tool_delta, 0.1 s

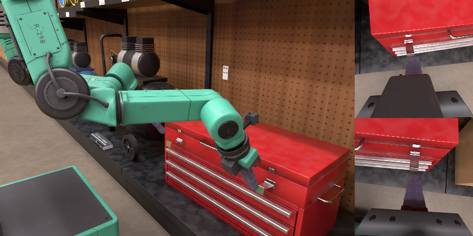R 182 367 587, 42 84 35, 64 0 -77, 0. L -53 334 872, 52 82 23, 57 -13 -81, 0. Camera 613, 0 32 95, 100 0 0

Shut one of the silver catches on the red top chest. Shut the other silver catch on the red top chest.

R500500500 L500500500500500500501
